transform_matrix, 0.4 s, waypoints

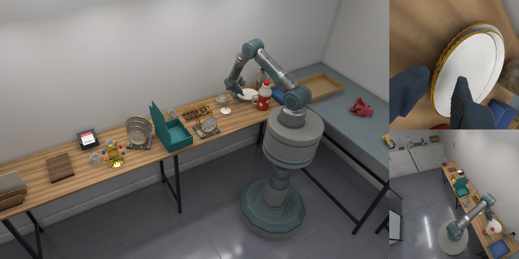R 494 -334 862, -17 -62 -76, -20 -74 65, 30. Base. Camera -159 1522 2283, 37 -63 -68, -87 -50 -1
matrix: 0.966 -0.195 -0.169 0.494 -0.258 -0.737 -0.624 -0.334 -0.003 0.647 -0.763 0.862; gripper: 0.030
base: 0.000 0.000 0.000

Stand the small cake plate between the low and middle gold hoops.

matrix: 0.966 -0.196 -0.167 0.489 -0.257 -0.737 -0.624 -0.353 -0.001 0.646 -0.763 0.844
